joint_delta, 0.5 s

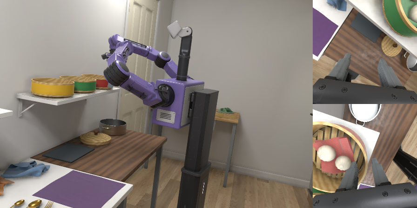R joints 128 6 68 51 -5 -128 -41, 563 -54 1278, 0 0 -100, -79 -61 0, 34. L joints 148 67 74 130 -23 -124 -41, 367 234 1248, 30 5 -95, 55 -82 13, 64. Torso joints 813. Base. Camera -567 1549 1457, 43 -88 -18, -88 -45 11

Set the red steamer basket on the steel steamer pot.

R480537493585429590475492
